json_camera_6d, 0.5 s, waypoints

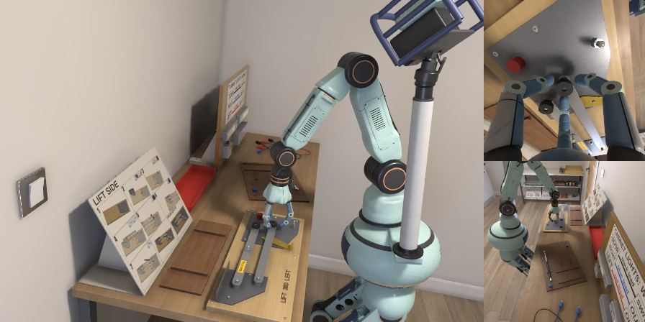R 109 211 1452, -9 92 38, 38 38 -84, 39, tips 0 -27 147, 24 14 146, -24 14 147. Base. Camera 784, 9 -92 -38
{"arm": {"position": [0.109, 0.211, 1.452], "rotation": [0.921, -0.062, 0.384, 0.377, 0.382, -0.844], "gripper": 0.039, "thumb": [0.000, -0.027, 0.147], "index": [0.024, 0.014, 0.146], "middle": [-0.024, 0.014, 0.147]}, "base": [0.000, 0.000, 0.000]}

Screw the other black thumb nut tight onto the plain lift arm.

{"arm": {"position": [0.109, 0.211, 1.452], "rotation": [0.106, -0.364, 0.925, 0.990, 0.123, -0.065], "gripper": 0.028, "thumb": [0.000, -0.020, 0.147], "index": [0.020, 0.012, 0.146], "middle": [-0.020, 0.012, 0.147]}, "base": [0.000, 0.000, 0.000]}
